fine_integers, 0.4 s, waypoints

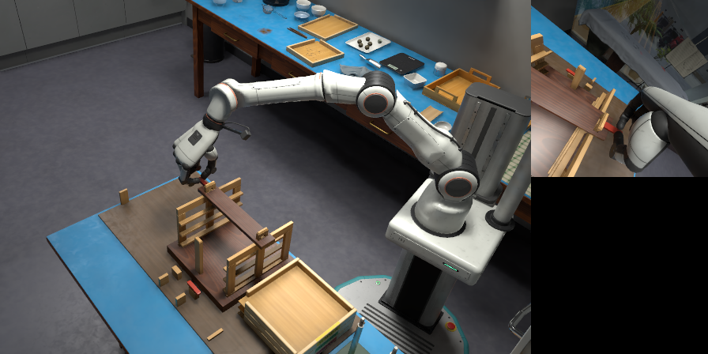R 472 -633 212, -17 -5 -98, 95 -27 -15, 0, tips 24 50 155, 26 78 158, 9 61 93, -13 58 83, -28 56 76. Base. Camera 1330 203 1255, -63 -43 -65, -61 79 7
47171,-63265,21197,-24408,-18549,2525,0,2440,5038,15502,2631,7763,15763,924,6091,9273,-1321,5751,8306,-2840,5566,7553,0,0,0

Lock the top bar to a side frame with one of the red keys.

47377,-62633,21170,-24398,-18547,2514,25,2527,5587,15279,2682,7311,15418,919,6093,9265,-1364,5797,8254,-2793,5605,7576,-2,-12,2
